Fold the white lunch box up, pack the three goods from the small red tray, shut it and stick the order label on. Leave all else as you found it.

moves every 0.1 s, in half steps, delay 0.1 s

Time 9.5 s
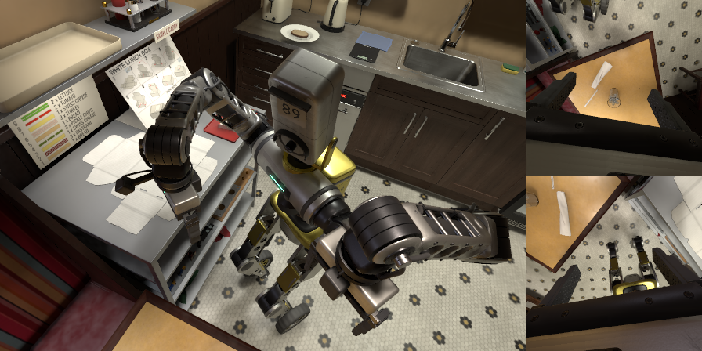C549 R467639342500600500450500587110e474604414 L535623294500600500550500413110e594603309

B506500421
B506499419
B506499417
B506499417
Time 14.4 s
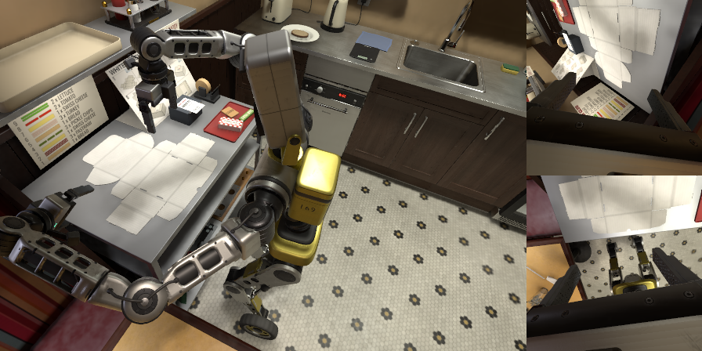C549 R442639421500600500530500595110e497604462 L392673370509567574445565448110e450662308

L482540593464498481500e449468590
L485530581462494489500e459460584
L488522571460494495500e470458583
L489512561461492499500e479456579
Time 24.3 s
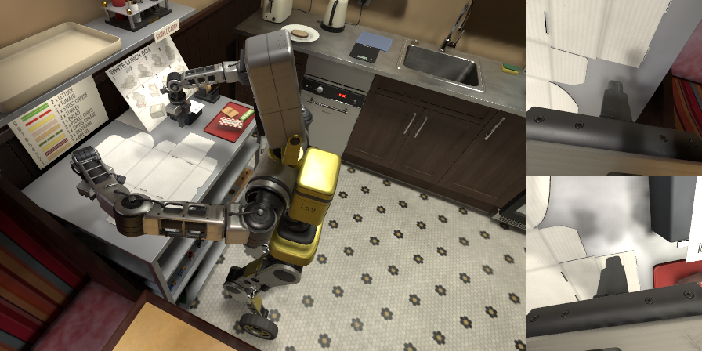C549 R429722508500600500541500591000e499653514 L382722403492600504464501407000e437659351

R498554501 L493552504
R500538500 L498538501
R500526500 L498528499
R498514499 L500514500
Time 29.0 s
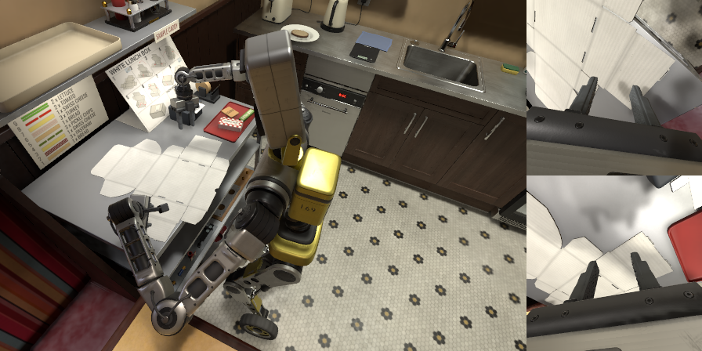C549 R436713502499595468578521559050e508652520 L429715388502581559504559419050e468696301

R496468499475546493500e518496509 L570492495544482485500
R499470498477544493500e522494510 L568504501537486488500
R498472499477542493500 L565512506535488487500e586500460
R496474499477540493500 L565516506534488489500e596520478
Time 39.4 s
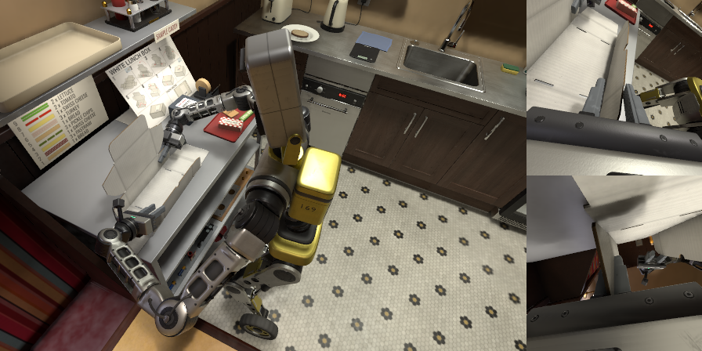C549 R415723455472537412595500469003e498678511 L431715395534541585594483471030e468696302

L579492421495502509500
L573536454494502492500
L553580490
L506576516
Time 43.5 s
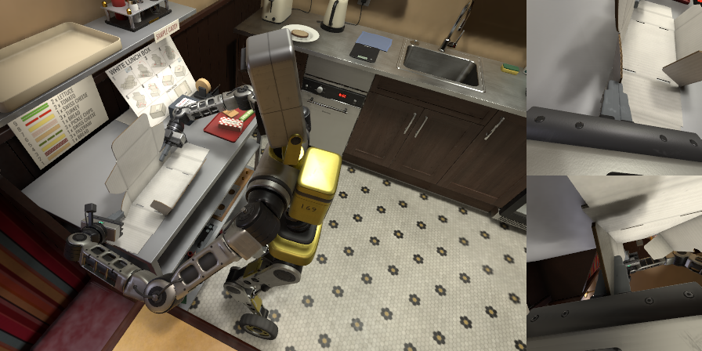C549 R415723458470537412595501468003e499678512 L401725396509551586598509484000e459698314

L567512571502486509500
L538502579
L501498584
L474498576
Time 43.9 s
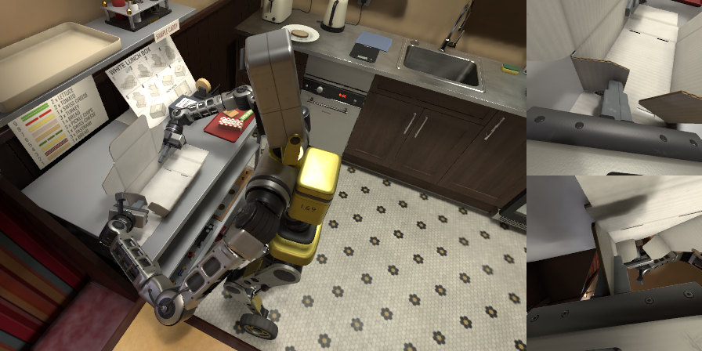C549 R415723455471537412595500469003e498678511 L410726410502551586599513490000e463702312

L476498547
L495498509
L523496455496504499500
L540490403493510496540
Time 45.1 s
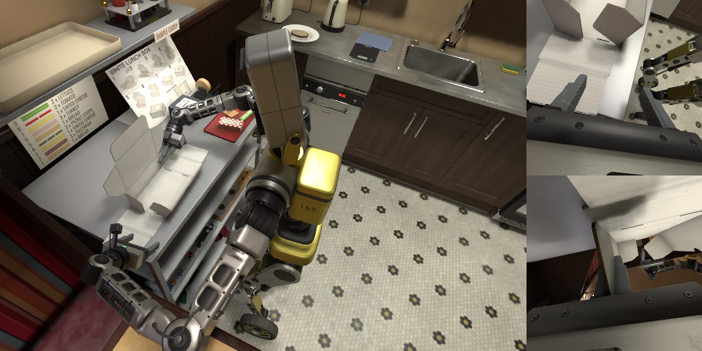C549 R415723455472537412595500470003e498678511 L426721360521567571596501471092e478678287

R504498501494500500500 L495522424492502500500
R505488505487500502500 L499524473
R502478509484500506500 L502526499
R502476509486500506500 L501522502498502501500
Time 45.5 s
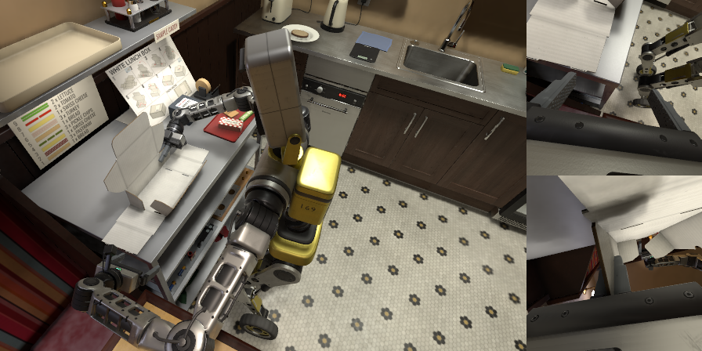C549 R416720456471530409595499470003e499680511 L426726351522569569595500470110e479676285

R501484504491500504500 L501514502
hold
hold
hold
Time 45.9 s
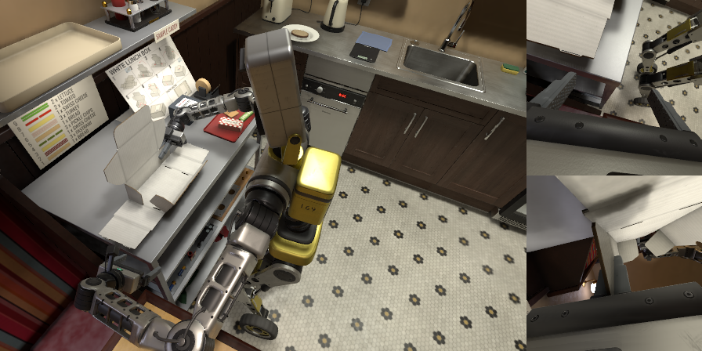C549 R416718457471526408595499470003e500680512 L426727351522570568595500469110e479677285

L505504524
L511508549
R499506498502500501500 L513498558500500506500
R499512496506500500500 L512480551500498515500
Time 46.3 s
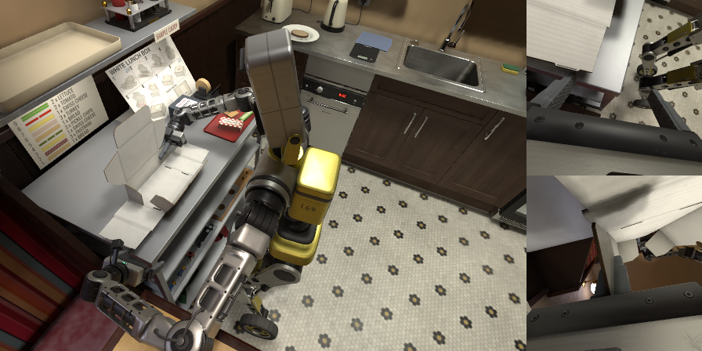C549 R416718456471527408595499470003e500680512 L427728358522570568595500469110e478678286

R500518492511498497500 L512456547495498526500
R498524485513498498500 L512440545487498538500
R498522493511502497500 L512438545480494542500
R498512499509502498500 L517448549475492537500
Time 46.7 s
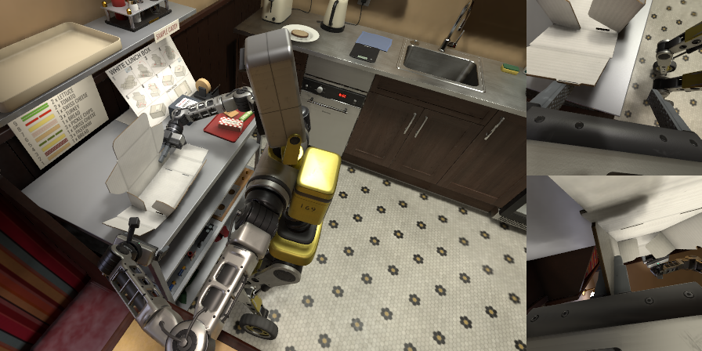C549 R415723455473535410595498470003e498679511 L430717369500579561593522471110e481670283

L519462556477492531500
R498508501 L520474560480492526500
L520484562487494517500
L517492563490496514500
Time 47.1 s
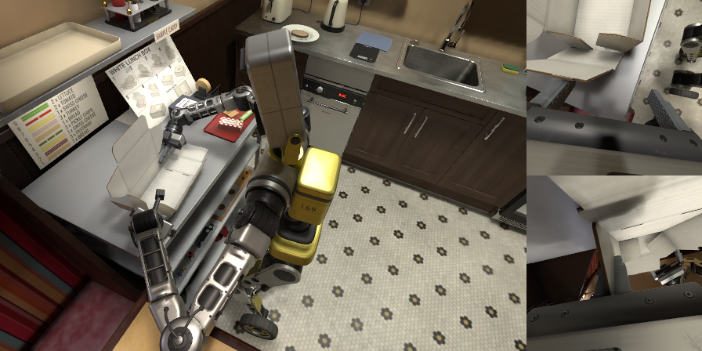C549 R415723455473537411596499471003e498678511 L435711381481585548589536472110e473678289

L515502565486494519500
L512510566482488526500
L509520563479486529500
L504526557482486528485
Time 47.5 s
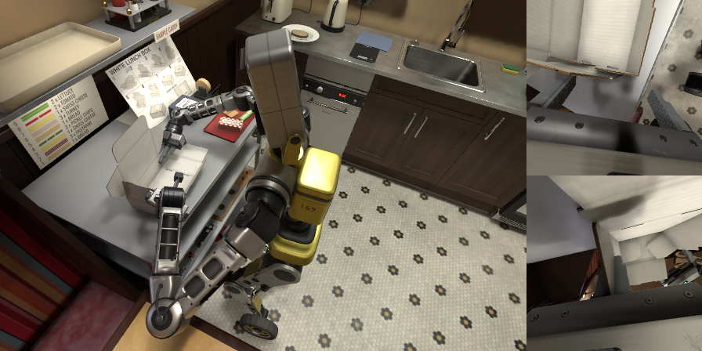C549 R415723455473537411596499471003e498678511 L438712393465586538585546474110e463689302

L492516541486488521500
L480504527490492514485
L472500519491494510500
L472500517491494508485
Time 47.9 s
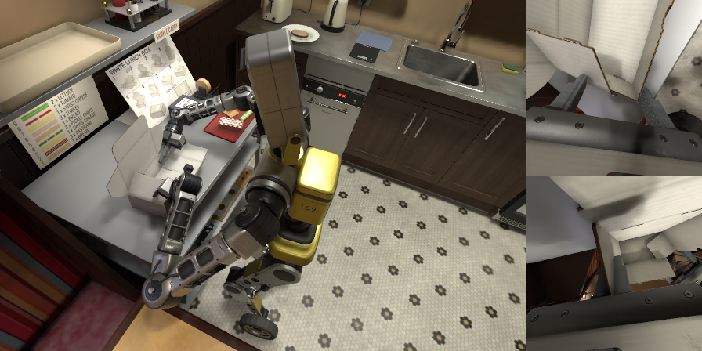C549 R415723455472537411595499470003e498678511 L435714401450583526579556476080e454696320

L472500517491494508500
L472500517492496506497
L485508523493498496500e484496533
L499516527493500488497
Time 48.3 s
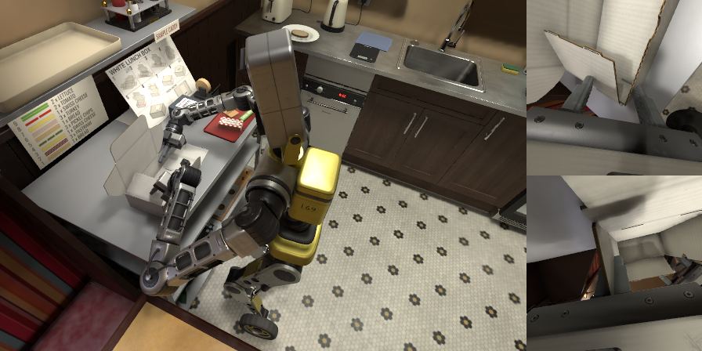C549 R415723455471537412595500469003e498678511 L430713405445582518578558476062e450696329

L506522531494500484500
L507522527494500477492
L506524516487502457500
R503508497 L503526505480508440532e483480530
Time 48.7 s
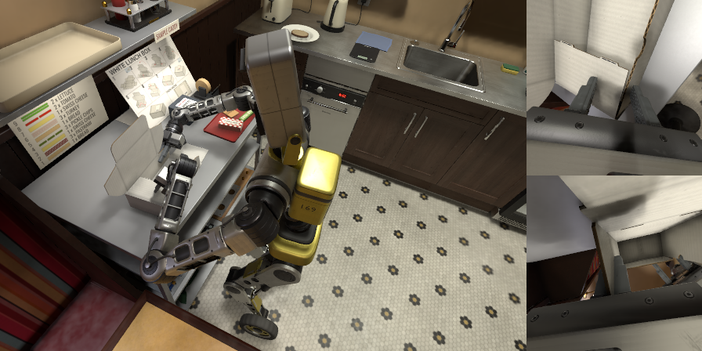C549 R415723455472537412595500469003e498678511 L432716410457589514585546474051e449697336

L510520488478534446500e473444492
L515506471483562464530e473422457
L505500462487578482500e482424447
L489502466489582495500e493450459
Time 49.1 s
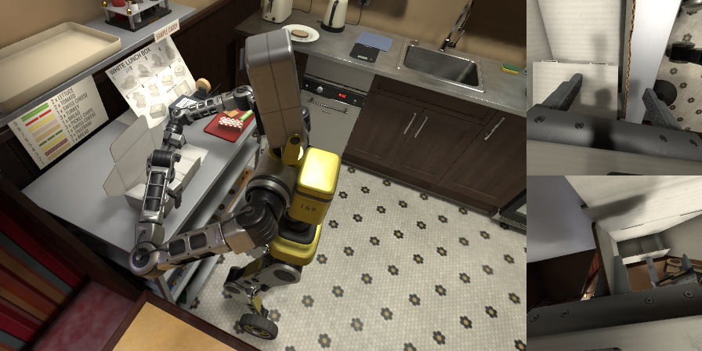C549 R415723455472537412595500469003e498678511 L434719406491599506576511436093e443683333

L477502473488582505500e498468472
L468502480488582511489
L461500491487580517500
L456500500487578523485
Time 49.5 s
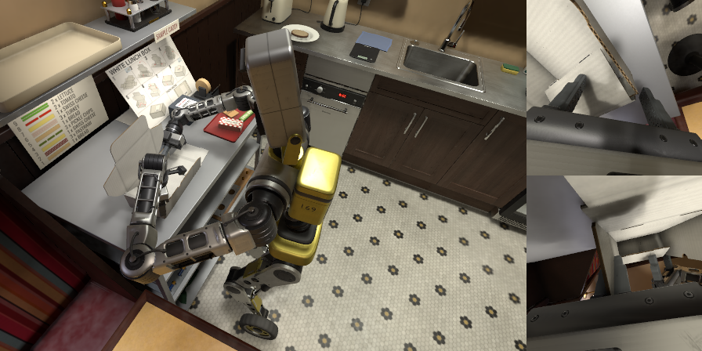C549 R415723455472537412595500469003e498678511 L429719402488599504532508405082e443679329

L455502512491578531500
L457508519494572534483
L462518518497550532500
L466530509502526530500
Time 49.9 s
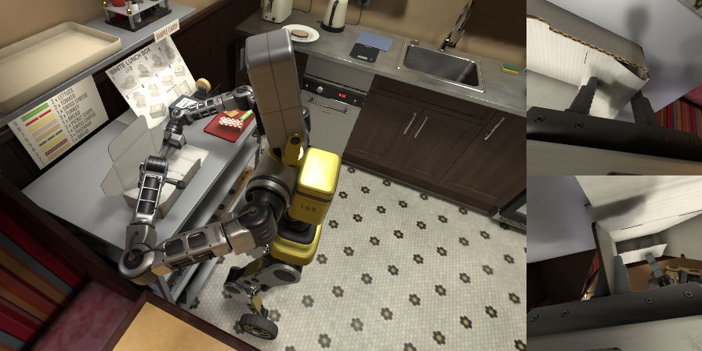C549 R415723455471537412595500469003e498678511 L419720405467594511474502403051e443677328

L476540497504510522500
L485540487504502514460
L493524490502500507460
L499510498501498502484
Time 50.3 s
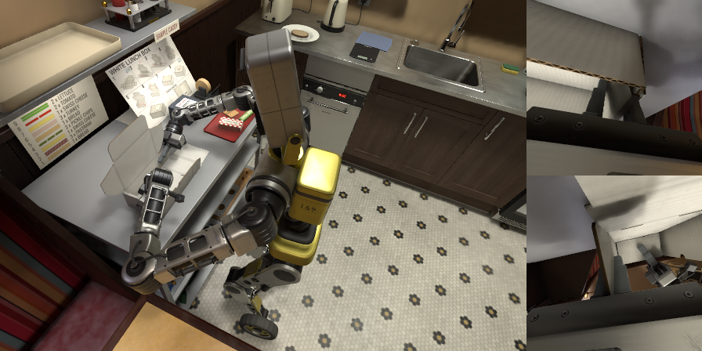C549 R415723455471537412595500469003e498678511 L416726404457589516468502405019e445680323

hold
L500512500
L502512501
L502510499
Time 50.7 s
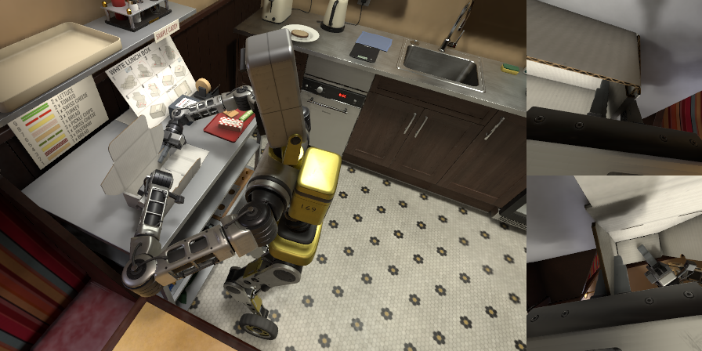C549 R415723455471537412595500469003e498678511 L416726403457589516469503405016e446680323

L504508499
L506508502496498499500
L505512504e495498509
L503518505
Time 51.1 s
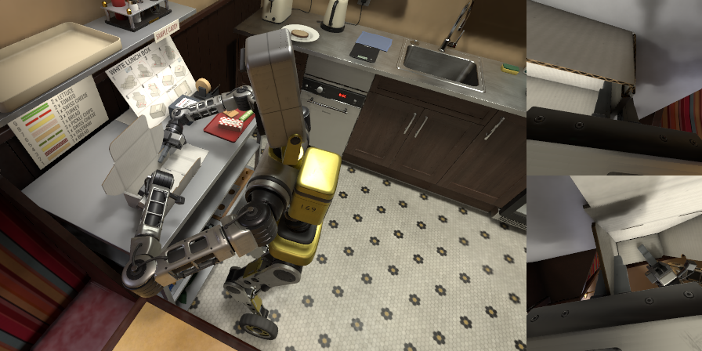C549 R415723455471537412595500469003e498678511 L416726403456589515469501405010e445679322

L503524505
L503530505
L503538503
L505542504
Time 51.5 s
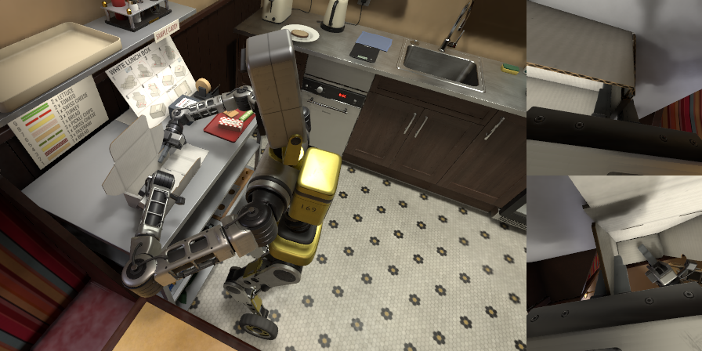C549 R415723455471537412595501469003e498678511 L416727403455588515469501405010e445680322

L505542505
L503540505499498496504
hold
L503526505
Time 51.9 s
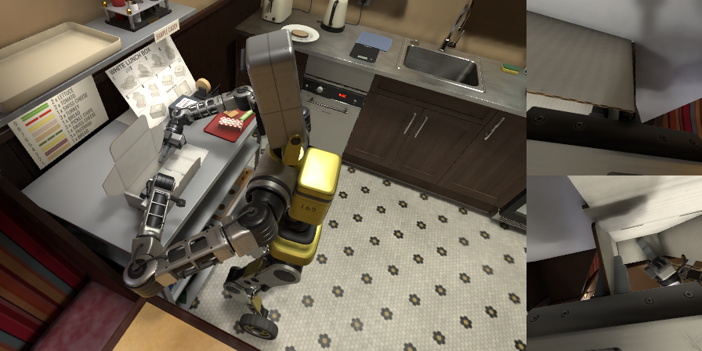C549 R415723455471537412595500469003e498678511 L416730403457589515469501405014e446681323

hold
hold
hold
L499512504499498504486
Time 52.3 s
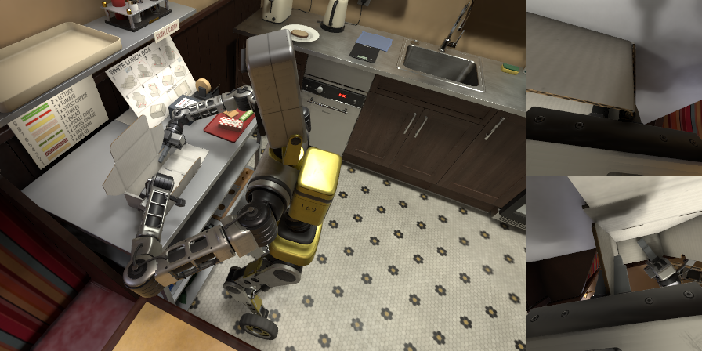C549 R415723455471537412595500469003e498679511 L416731403459590515468501405014e446681323

R503508497501498498520 L499500504
L498498506
hold
L500498500
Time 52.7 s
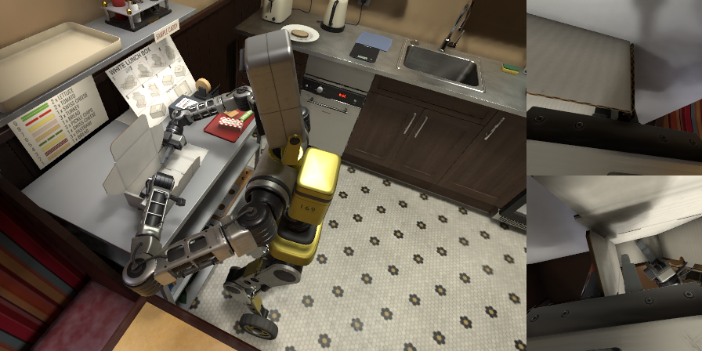C549 R415724455472537412595500469023e498679511 L416730403458589514469500405009e445681324

R500498506
R507494541504500499500
R514488581507500498500
R519484601507500498500
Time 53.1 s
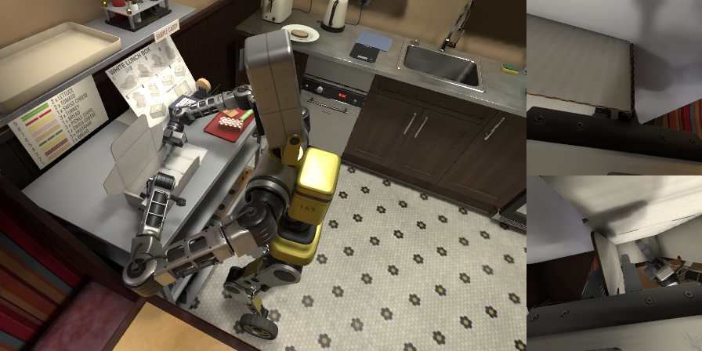C549 R417722464472540413595500469023e500677513 L416730403457589514469500405009e445681323

R514486596508502500478e522476519
R488504565517524507500
R465522527523542515500
R477532487518532511500 L499500498502500501500
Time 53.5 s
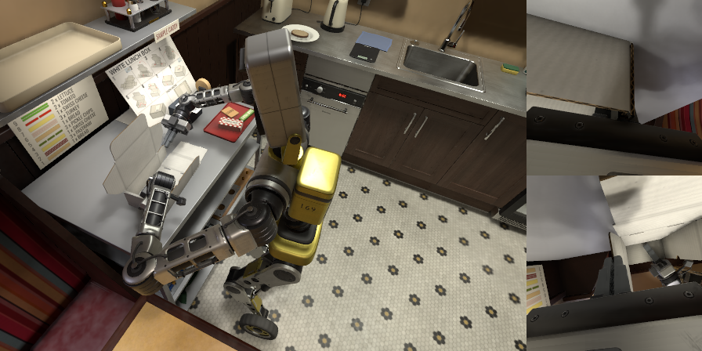C549 R416721476462546420592506460003e504673517 L417730404458590513470500405009e445681324

R504536451510512501500
R539538424507502496500
R564538406510498495500
R553538382
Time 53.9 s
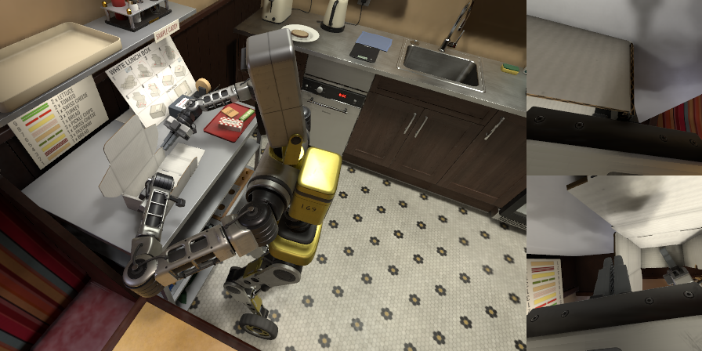C549 R421723468450550429585512449004e514671523 L416730400458590510473499404009e446681323

R505526387e460488480
R461524404502496499500
R432512431
R454506451 L506500508
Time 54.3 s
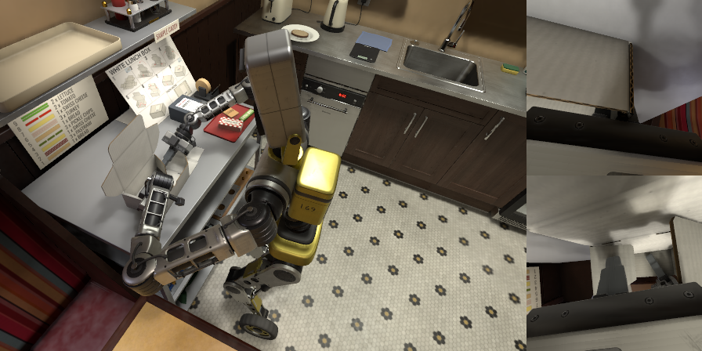C549 R416726450453551428587512451000e503670517 L416730402458590513471500404009e445681323

hold
hold
hold
hold
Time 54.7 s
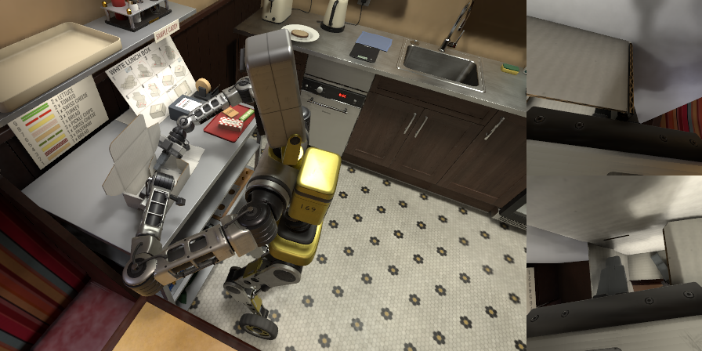C549 R414726448453551429586512451000e500670515 L416730403457589513471500404009e445681323

R500500500500500500500 L500500500500500500500
hold
hold
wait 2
R547498524
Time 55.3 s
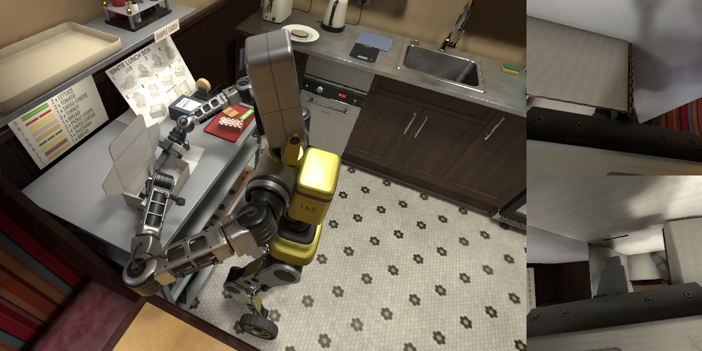C549 R414726448453552428587512452000e500670515 L416730403457589513471500404009e445681323

R596496550 L501502502499502502500
R616490568501494496500
R613486572501482490500
R613488570501474482500
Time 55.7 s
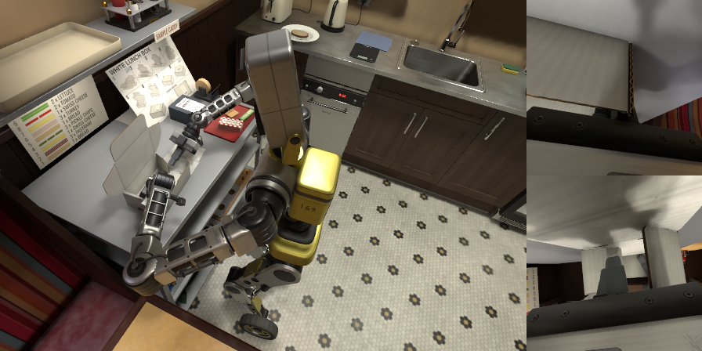C549 R433724459456553428588511454000e520667526 L416730403457589513470500405009e445681324

R613494557500470479500
R599504512500478485500e550482514
R574514465e531490507
R520516445
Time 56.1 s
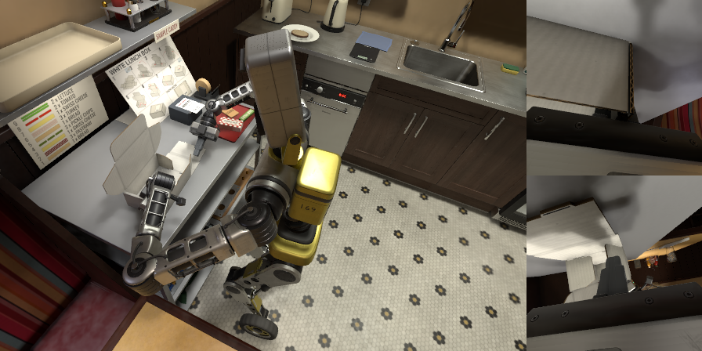C549 R455724466474557422595501469000e532664530 L416730403457589513470500405009e445681324

R466514451
R428508469
R416500480
R428496461
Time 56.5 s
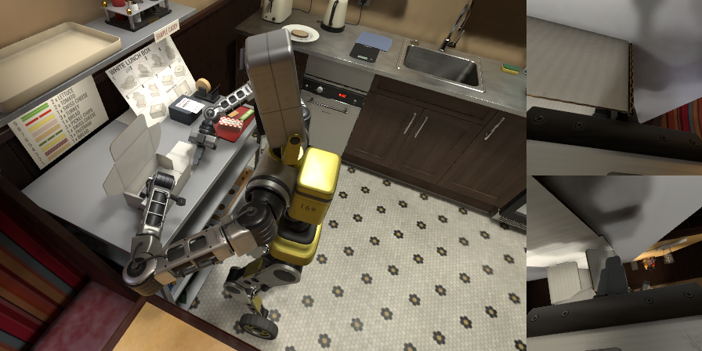C549 R446726457475557422595500470000e519666526 L416730403457589513470500405009e445681324

R450498434 L500502500501502502500
R486500417
R517502418e471484485
R521502448e482486491
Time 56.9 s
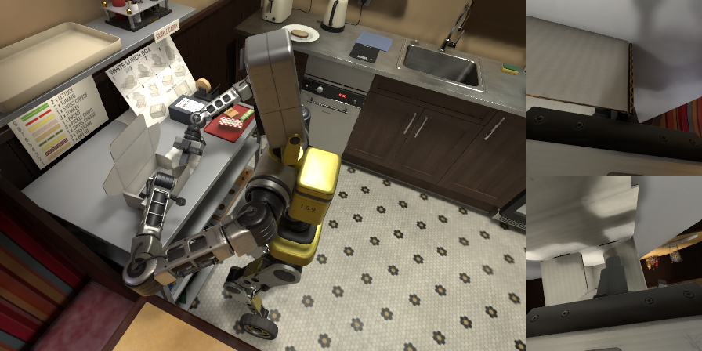C549 R439726443475557422595500470000e508665521 L416730403457589514470500405009e445681323

R507500490e498494499
R487500540e514506508
R474498582
R492494606501500498500
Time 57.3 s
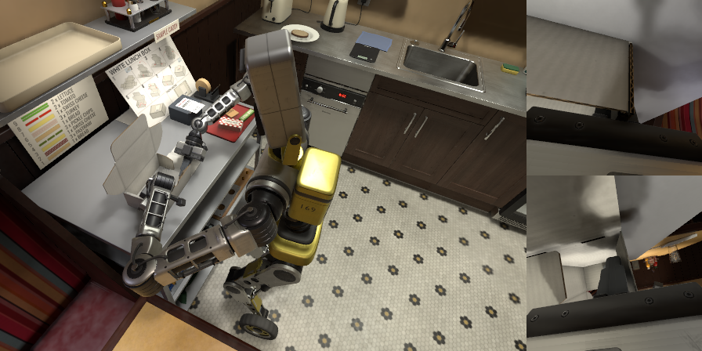C549 R439726444475557422595501469000e510666522 L416730403457589514469500405009e445681323

R519488609502500499500
R536484608505500497500
R541480605507500498500
R542482606509500498500e561480520
